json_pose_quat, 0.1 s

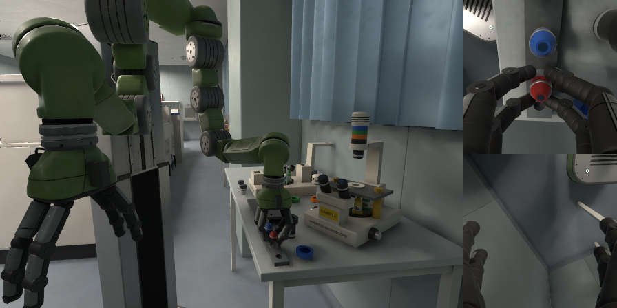R 232 -447 1006, 0 0 -100, 0 100 0, 126, tips 18 -74 147, 18 74 147, -18 74 147, -18 -74 147. L 393 -12 842, 0 -1 -100, 87 50 0, 7, tips 18 11 147, 18 -12 147, -18 -12 147, -18 12 147. Base. Camera 530 -648 1195, -38 91 -17, 93 38 -2
{"right": {"position": [0.232, -0.447, 1.006], "rotation": [0.001, 0.000, -1.000, -0.001], "gripper": 0.126, "thumb": [0.018, -0.074, 0.147], "index": [0.018, 0.074, 0.147], "middle": [-0.018, 0.074, 0.147], "ring": [-0.018, -0.074, 0.147]}, "left": {"position": [0.393, -0.012, 0.842], "rotation": [0.005, 0.501, 0.865, -0.004], "gripper": 0.007, "thumb": [0.018, 0.011, 0.147], "index": [0.018, -0.012, 0.147], "middle": [-0.018, -0.012, 0.147], "ring": [-0.018, 0.012, 0.147]}, "base": [0.000, 0.000, 0.000]}

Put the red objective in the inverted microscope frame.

{"left": {"position": [0.393, -0.012, 0.843], "gripper": 0.000, "thumb": [0.018, 0.006, 0.147], "index": [0.018, -0.007, 0.147], "middle": [-0.018, -0.007, 0.147], "ring": [-0.018, 0.007, 0.147]}}
